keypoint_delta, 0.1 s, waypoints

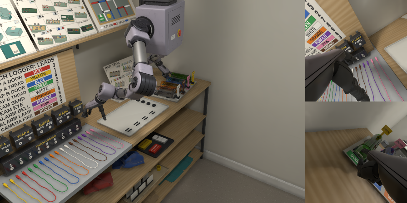R 76 1039 2292, -16 99 5, 95 17 -25, 0, tips 26 83 88, 31 146 94, 5 41 64, -11 38 59, -27 37 55. L -345 856 1380, 0 100 0, 90 0 -44, 96, tips 15 12 123, 26 -105 124, 5 -106 125, -16 -106 122, -40 -102 103. Base. Camera 1060, -1 49 87, 100 2 0

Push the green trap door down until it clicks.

R500502500499499499499499499t500500499i499493508m500500502r500501501l500500500 L500500500 B500500500
